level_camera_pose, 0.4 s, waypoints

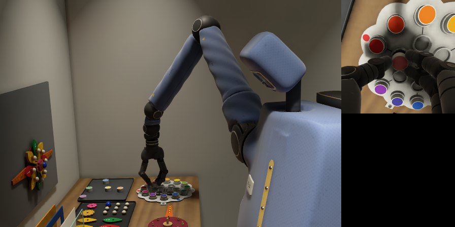R -106 653 1754, -1 100 1, 92 1 39, 20, tips 0 -21 177, 15 21 178, -15 22 178. Base. Camera 707, -1 18 98, 100 4 0
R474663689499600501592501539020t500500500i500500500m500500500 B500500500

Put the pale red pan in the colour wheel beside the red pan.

R474663689500600501592500539005t500507498i500496499m500494498
